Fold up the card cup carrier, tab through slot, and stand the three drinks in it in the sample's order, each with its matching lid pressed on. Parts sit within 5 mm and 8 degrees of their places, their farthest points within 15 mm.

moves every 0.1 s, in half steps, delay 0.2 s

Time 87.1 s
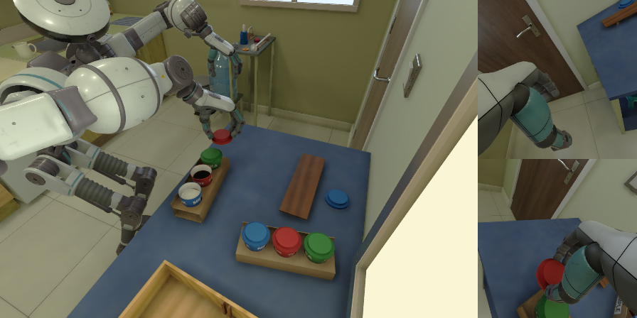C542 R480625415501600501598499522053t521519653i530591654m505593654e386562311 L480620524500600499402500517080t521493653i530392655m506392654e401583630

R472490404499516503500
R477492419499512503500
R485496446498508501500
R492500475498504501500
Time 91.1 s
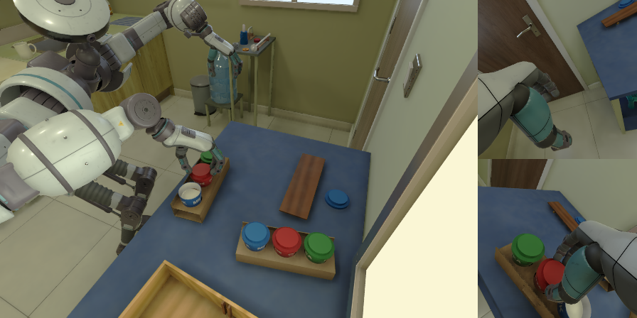C542 R466636389501600501600499509052t521519653i530591654m505593654e363588299 L480620524500600500402500517080t521493653i530392655m506392654e401582630

Rt501500500i500501500m500501500
Rt501499500
Rt501498500i500501500m500502500
Ri500501500
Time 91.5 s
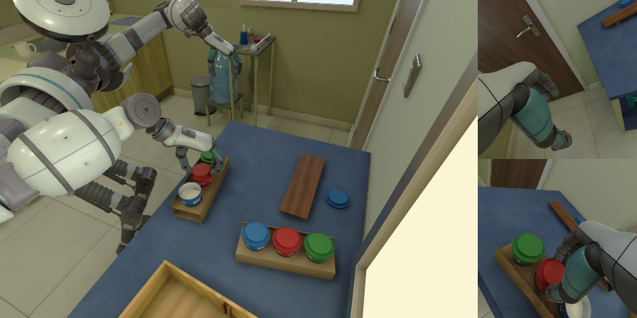C542 R466636389501600501600499509053t521519653i530592654m505594655e363588299 L480620524500600500402500517080t521493653i530392655m506392654e401582630

Rt500495500i500504500m500503500
Rt500492500i500511500m500507500
Rt500491500i500513500m500507500
Rt500492500i500508500
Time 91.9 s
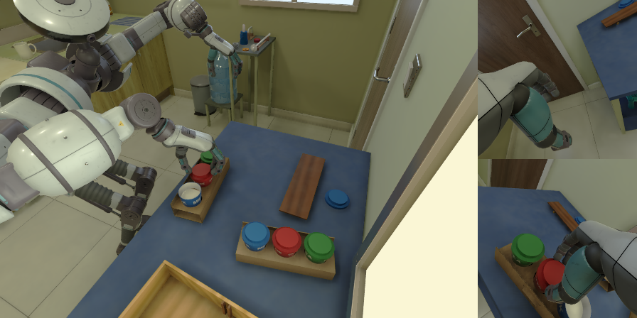C542 R466636389501600501600499509058t521517653i530594654m505596655e363588299 L480620524500600500402500517080t521493653i530392655m506392654e401582630

Ri500501500
Rt500501500
Rt500504500
R500498500t500505500
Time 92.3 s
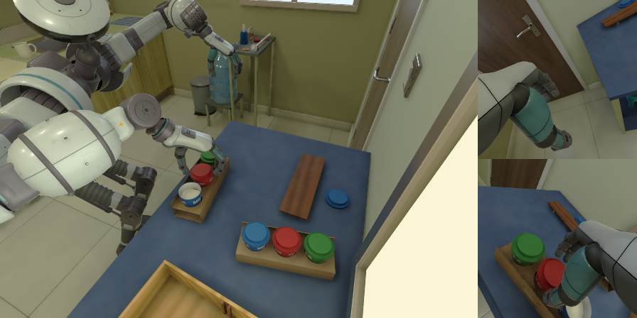C542 R466636389501600501600499509075t521508653i530604654m505602655e363588299 L480620524500600500402500517080t521493653i530392655m506392654e401582630

R500496500
R502486499
R506476500
R518466498500496500500
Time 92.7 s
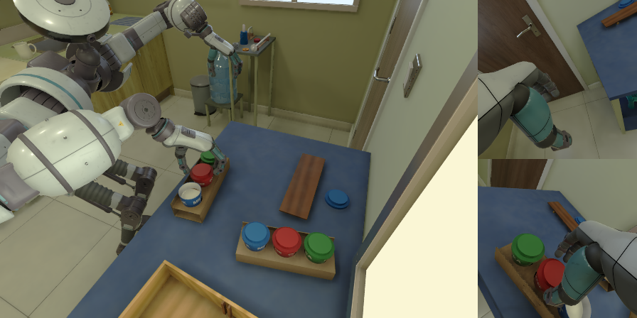C542 R466636389501600501600499509070t521513653i530603654m505602655e363587299 L480620524500600500402500517080t521493653i530392655m506392654e401582630

R537466497500494500500
R562474491500490500500
R584486488500488500500
R601496487500486500500
